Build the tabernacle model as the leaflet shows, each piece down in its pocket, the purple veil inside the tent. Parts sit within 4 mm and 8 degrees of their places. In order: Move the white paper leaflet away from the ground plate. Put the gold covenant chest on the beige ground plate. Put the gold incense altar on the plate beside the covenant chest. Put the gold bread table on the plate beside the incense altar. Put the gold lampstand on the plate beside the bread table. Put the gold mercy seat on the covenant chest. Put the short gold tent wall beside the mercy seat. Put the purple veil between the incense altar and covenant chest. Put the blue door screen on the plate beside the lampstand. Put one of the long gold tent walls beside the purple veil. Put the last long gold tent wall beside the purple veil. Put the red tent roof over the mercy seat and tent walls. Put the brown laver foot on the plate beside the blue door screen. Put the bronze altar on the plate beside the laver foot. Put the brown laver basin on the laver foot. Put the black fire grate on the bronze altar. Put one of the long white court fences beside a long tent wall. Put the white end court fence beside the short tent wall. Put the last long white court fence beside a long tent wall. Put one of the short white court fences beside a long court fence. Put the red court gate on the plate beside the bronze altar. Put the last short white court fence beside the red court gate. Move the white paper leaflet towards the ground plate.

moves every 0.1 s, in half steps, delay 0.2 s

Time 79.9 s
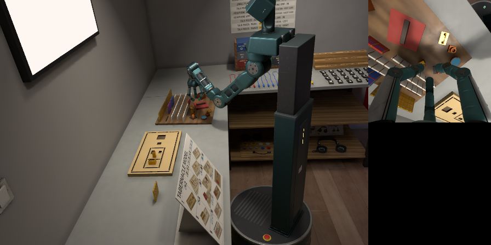C528 R493714725502600498503498400028t500478653i519511652m481511652e531698672

R550506595502530500500
R552508595502530502500
R551510593504530502500
R551518591504530502500
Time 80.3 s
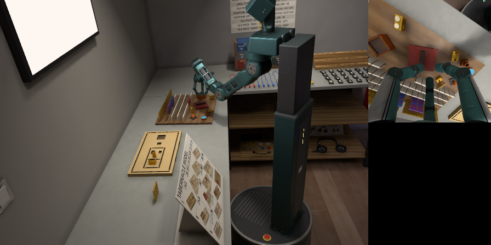C528 R504716745501600498480498402028t500478653i519511652m481511652e535692683

R551526589502528500500
R543530575502524500500
R530534553504518502500
R517532528502510502500
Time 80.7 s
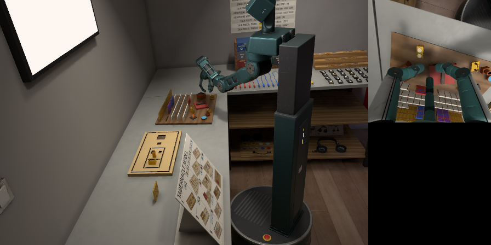C528 R515720765501600498459499409028t500478653i519511652m481511652e539683694

R505522511502504500500
R500512504502502500500
hold
hold
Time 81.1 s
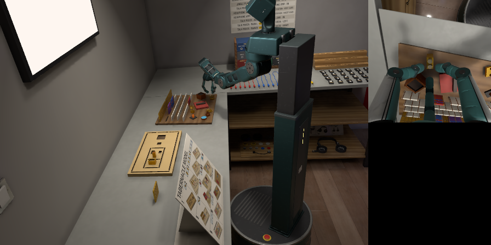C528 R519726771500600500453500412028t500478653i519511652m481511652e541679698

R500502500
hold
hold
hold
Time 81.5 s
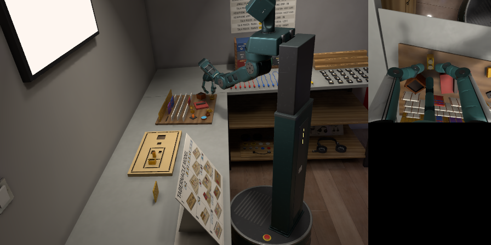C528 R519726771500600500453500412028t500478653i519511652m481511652e541680698

R500506498t500499500i501501500m499501500
R500514498
R500522498
R500526498
R500522498
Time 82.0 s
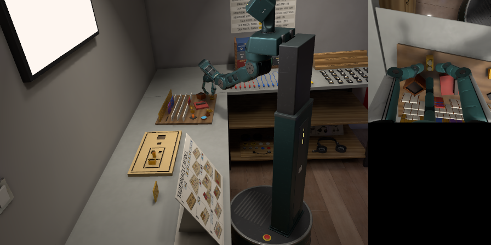C528 R519729770500600500453500412030t500477653i520512652m480512652e542680698

R500516500
R500512500
R500508500
R500504500
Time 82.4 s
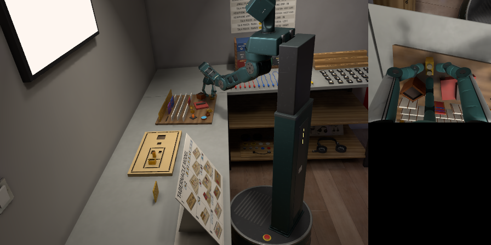C528 R519733770500600500453500412030t500477653i520512652m480512652e542681697

hold
hold
Rt500506500i496498500m504498500
hold
Rt500506500i496498500m504498500
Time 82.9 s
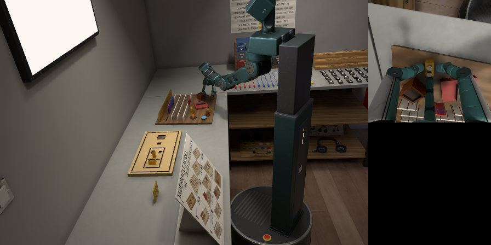C528 R519734770500600500453500412030t500477653i520512652m480512652e542682697

Rt500506500i496498500m504497500
Rt500501500i499500500m504497500
Rt500502499i499499500m501500500
Rt500507496i492495496m506496496
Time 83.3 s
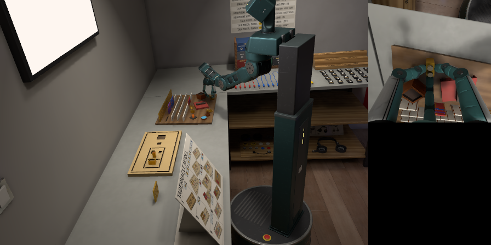C528 R519734770500600500453500412020t500483654i517510653m484509653e542682697

Rt500512494i486492492m512493493
Rt500515493i482489490m516491491
hold
Ri483490491
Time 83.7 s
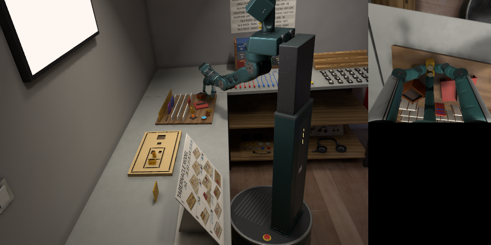C528 R519734770500600500453500412017t500485652i516509652m486508652e542682697

Rm513493493
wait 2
R500492500
R500486500
R500482500
R500482500
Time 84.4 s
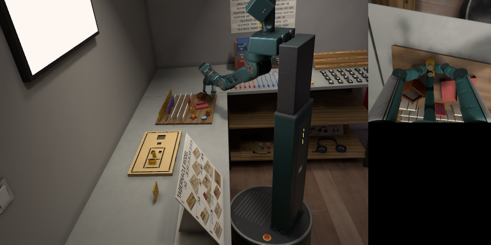C528 R519733770500600500453500412016t500485652i516509652m487508651e542682697

R500484500
R500488500i483489491
R500492500i483489491
Ri483489490m513493493
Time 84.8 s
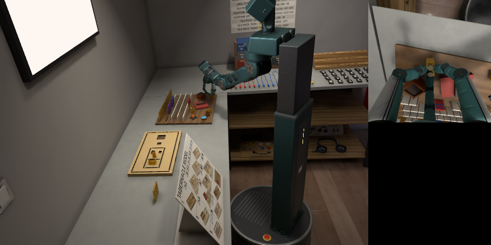C528 R519730770500600500453500412016t500485652i516509652m487508651e542681697

Ri483489490m513493493
Ri484489490m513493493
Ri484489490m513493493
R500490498i484488490m513493493
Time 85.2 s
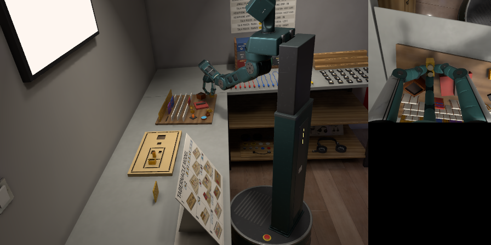C528 R519729770500600500453500412016t500485652i516509652m487508651e542681697

R497480494500498498500i484488490m513493493
R488470481500496498500i484488490m513493493
R476464467500492498500i484488490m513493493
R461464442500486496500i484488490m513493493
